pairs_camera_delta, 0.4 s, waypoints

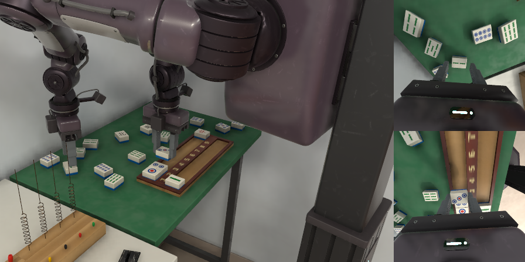R -85 51 1038, -6 89 44, 87 26 -41, 39. L -324 63 1003, -6 90 44, 47 41 -78, 52. Base. Camera 568, 6 -89 -44

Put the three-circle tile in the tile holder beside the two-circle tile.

R: position x=+3 y=+3 z=-3 rotation rx=-0.3 ry=-0.4 rz=+0.1 grip=-9 | L: position x=-2 y=+1 z=+1 rotation rx=+0.0 ry=+0.0 rz=+0.7 | base forward=+0 left=+0 turn_left=+0.0
